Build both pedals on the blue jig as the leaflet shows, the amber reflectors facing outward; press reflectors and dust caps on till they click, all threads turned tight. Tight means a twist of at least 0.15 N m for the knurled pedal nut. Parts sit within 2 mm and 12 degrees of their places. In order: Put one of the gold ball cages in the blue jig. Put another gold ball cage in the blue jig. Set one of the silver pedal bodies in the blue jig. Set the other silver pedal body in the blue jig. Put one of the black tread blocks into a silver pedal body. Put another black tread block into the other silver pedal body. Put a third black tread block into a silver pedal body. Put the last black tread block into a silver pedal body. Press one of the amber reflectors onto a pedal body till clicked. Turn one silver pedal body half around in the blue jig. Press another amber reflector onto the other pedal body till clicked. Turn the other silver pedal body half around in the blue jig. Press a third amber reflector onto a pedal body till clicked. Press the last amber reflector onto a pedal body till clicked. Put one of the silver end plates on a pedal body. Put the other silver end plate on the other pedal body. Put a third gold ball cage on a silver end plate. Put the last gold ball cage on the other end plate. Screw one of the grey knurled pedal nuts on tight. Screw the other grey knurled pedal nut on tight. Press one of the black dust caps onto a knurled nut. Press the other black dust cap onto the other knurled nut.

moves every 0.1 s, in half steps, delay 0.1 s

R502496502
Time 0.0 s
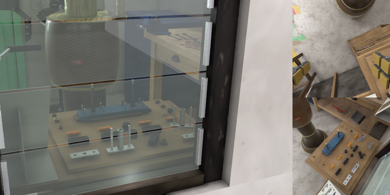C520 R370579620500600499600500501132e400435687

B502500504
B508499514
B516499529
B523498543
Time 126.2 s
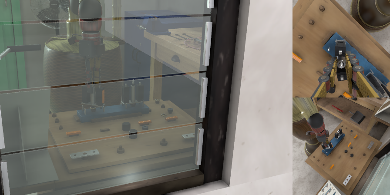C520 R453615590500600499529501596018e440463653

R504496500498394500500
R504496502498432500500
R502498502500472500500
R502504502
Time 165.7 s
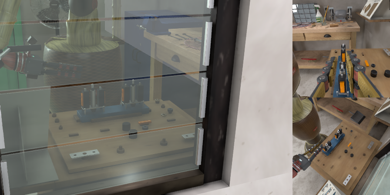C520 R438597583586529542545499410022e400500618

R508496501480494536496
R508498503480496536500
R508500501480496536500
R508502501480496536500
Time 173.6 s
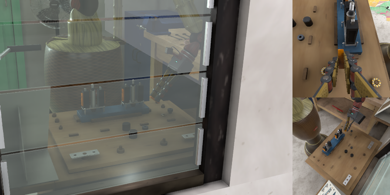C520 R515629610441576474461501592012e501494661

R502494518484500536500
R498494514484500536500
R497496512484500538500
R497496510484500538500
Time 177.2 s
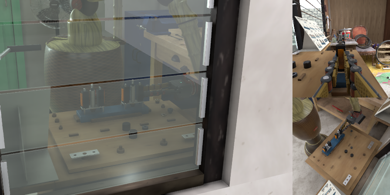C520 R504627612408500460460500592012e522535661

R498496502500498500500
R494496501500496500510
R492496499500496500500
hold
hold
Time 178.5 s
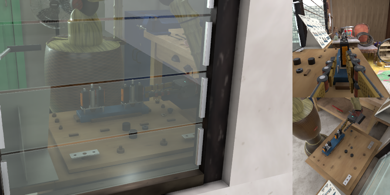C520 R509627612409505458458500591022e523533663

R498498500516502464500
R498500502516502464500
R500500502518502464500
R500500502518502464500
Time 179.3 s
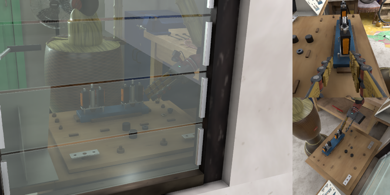C520 R510628612425556466459500591039e509503663

R503498494518502464500
R505500491518502464500
R508500487518500464500
R512500479516500464500
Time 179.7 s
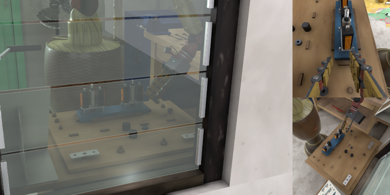C520 R512629611441577474460500591039e499492661

R517498470516502464500
R525498455516502464500
R533500437516502466500
R543502420513500471500
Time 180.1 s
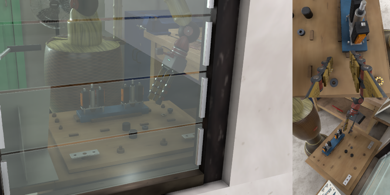C520 R515629604463591484460500592039e489485657

R548502409511500477500
R551504403508500481500
R551504401506500481500
R551504403506500483500
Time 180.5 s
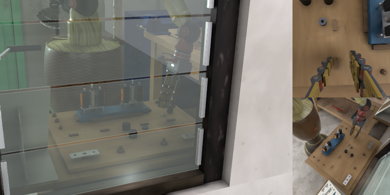C520 R525630586479597491460499592039e487489645

R549502405504500482500
R549502405506500483500
R549502405506500483500
R544502414504500484500
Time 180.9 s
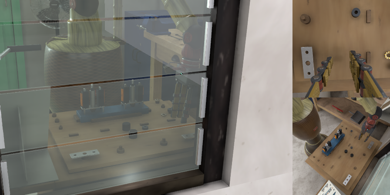C520 R535631566490599496460500592039e488499633

R538502430504500486500
R525500453501500490500
R515498470501500492500
R505496489
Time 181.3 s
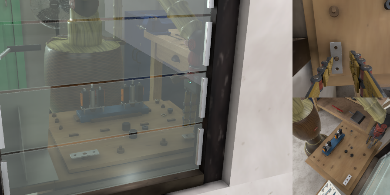C520 R543632550499600500461500592039e489510624

hold
R498496502
hold
R498500500
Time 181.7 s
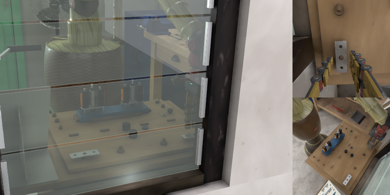C520 R544632549501600500460501592039e489511623

R498512500
R498522502498502500500
R498524502
R498516504
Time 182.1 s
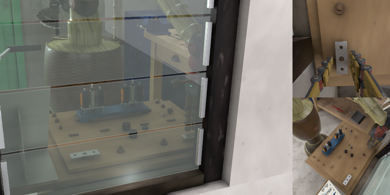C520 R545635548501600499461501592039e490513623

R496508502
hold
hold
R498496502500500500461
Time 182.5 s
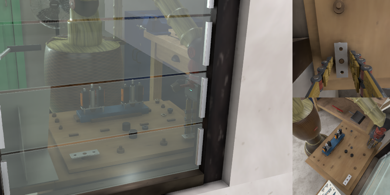C520 R545638549501600499461501592039e490514622

hold
hold
hold
hold
hold
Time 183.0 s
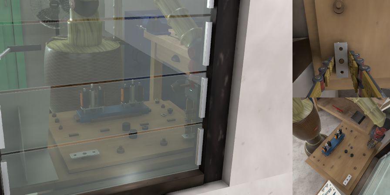C520 R545638549500600499461501592031e490514622

hold
hold
hold
hold
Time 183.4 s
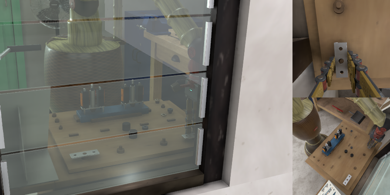C520 R545638549500600499461501592027e490514622

R496472504
R489450511
R468434531
R446440554
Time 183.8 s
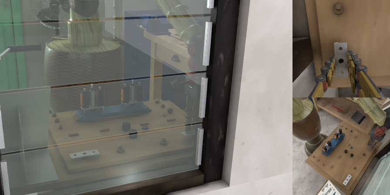C520 R544634549501600498461502592027e489510624

R432446567
R427452572502500500500
R427458572
R427458572
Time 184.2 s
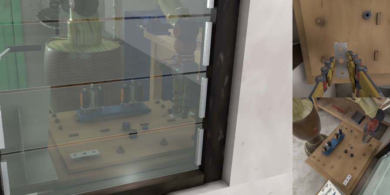C520 R532623562501600498461503592027e481493633

R427458572
R427456574
R427456574
R427458572
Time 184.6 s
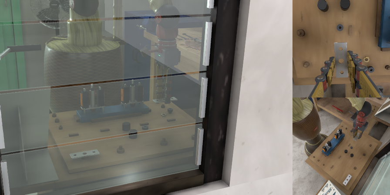C520 R518615577502600498461503592027e471478644

R427458572
R427458572
R427456572
R430460571
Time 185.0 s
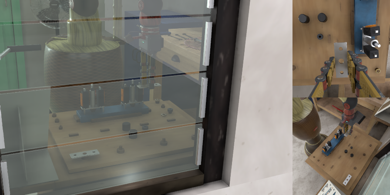C520 R504608591502600498461503592027e461466657

R437476561
R450496549
R471512529
R487520513
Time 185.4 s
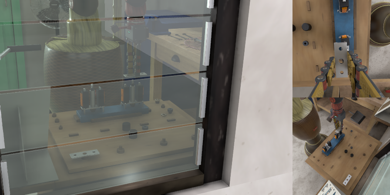C520 R492603604502600498461502592027e452460668

R496514502
hold
hold
hold
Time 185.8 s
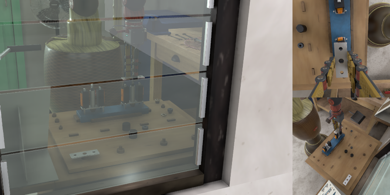C520 R490606605501600499461501592027e452460667

hold
hold
hold
Re495510506
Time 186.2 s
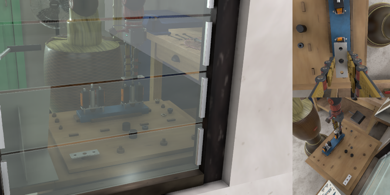C520 R490606606501600499461501592027e452460667

hold
hold
R496502502500496500500
R496510502500494500500
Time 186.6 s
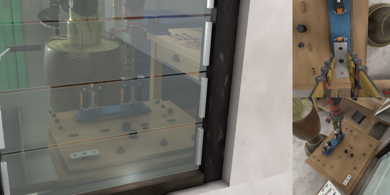C520 R490606606501600499461501592027e452461667

R496518502
R496520502
R496520502
R498516502
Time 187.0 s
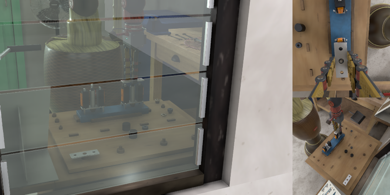C520 R490610606501600499459501591027e453462666

R498514502
R498512502
hold
hold
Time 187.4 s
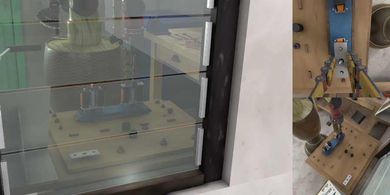C520 R490614606501600499459501591027e454464664

hold
R496498502500500498510
hold
hold
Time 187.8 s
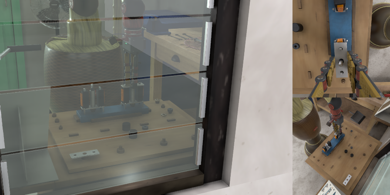C520 R490614606501600499459502591027e454464663

hold
hold
R498496500
R498492500
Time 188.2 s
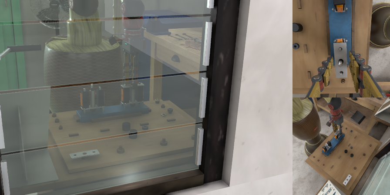C520 R490614606501600499459502591037e454464663

R498470500
R496446496
R491432475
R482442450
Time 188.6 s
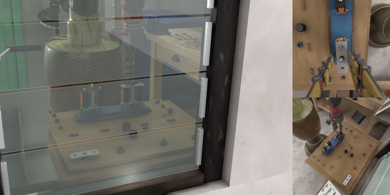C520 R490607605502600499459502591037e452462666

R475476419
R469514402
R467538396
R466540394498502502500
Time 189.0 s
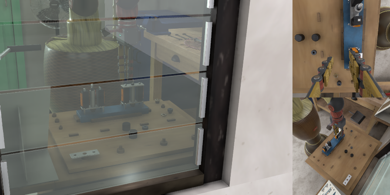C520 R485604589502600500459501591037e451463660

R465538397
R465534397
R465536397
R465538395
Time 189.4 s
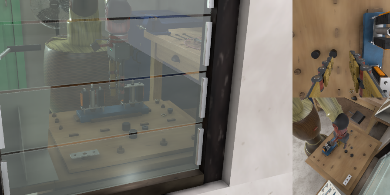C520 R478612567501600499460501591037e451472643

R467540396
R468536394
R467538396498502500500
R467536396
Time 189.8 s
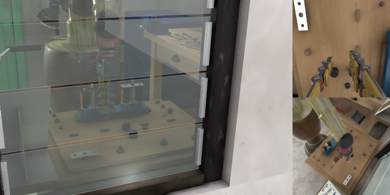C520 R471620545501600500459501591037e450484628

R467538396
R469536398
R472534408
R477528421
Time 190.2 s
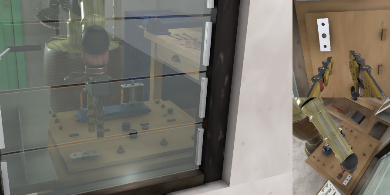C520 R464628524501600500460500592037e448500613

R484520444
R490512465
R496504485
hold
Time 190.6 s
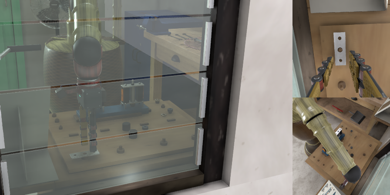C520 R461632513501600500460501592037e446511605

hold
hold
hold
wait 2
R504498504
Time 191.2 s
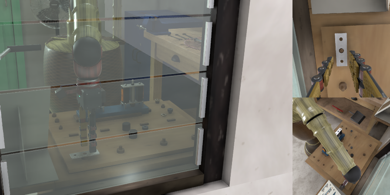C520 R461632513501600499460501592037e446512605

hold
hold
hold
R500510504500502500500
R502522504
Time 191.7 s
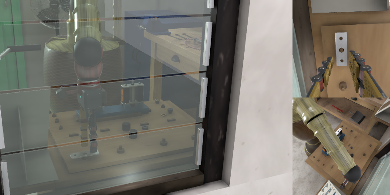C520 R461633513501600499460501592037e446512605

R501526506
R502516502
R500506502
R500500504
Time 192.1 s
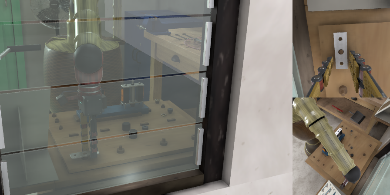C520 R462637513501600499461501592037e446514604

hold
R500496504500500500463
hold
hold
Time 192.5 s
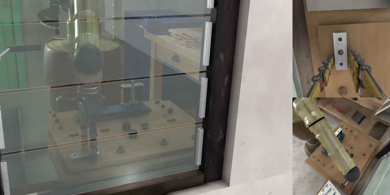C520 R461638514501600499461501592037e446515604

R502496502
hold
hold
hold
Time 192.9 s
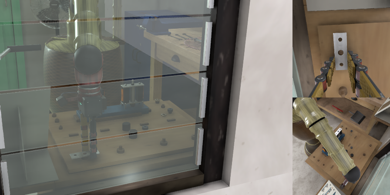C520 R462638514501600499461501592027e446515604

hold
hold
hold
R499472506
R498450516
